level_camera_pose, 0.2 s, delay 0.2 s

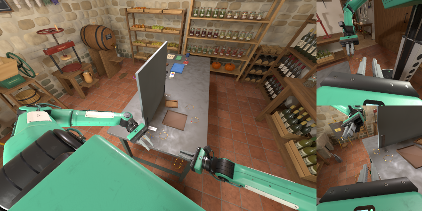R 127 623 244, -77 40 49, 53 -1 85, 11. L -45 572 262, 70 24 -67, -71 27 -65, 19. Base. Camera 1618, 0 71 70, 100 0 0
R532656311423540549553499585011 L489643315570524433429527435019 B500500500

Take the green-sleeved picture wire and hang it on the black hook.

R529648305413510548548500588007 L504652311586495449449506414019
